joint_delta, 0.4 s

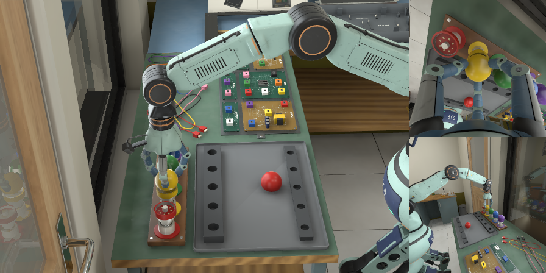R joints -6 47 58 -1 66 97, 629 71 126, 1 0 -100, -1 -100 0, 45, tips 0 -28 146, 26 15 146, -28 16 146. Torso joints 256. Base. Camera 504 1289 1061, 2 -83 -56, -100 0 -3

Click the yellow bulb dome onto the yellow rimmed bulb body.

R501511503500486500485t500516494i479487491m520488492
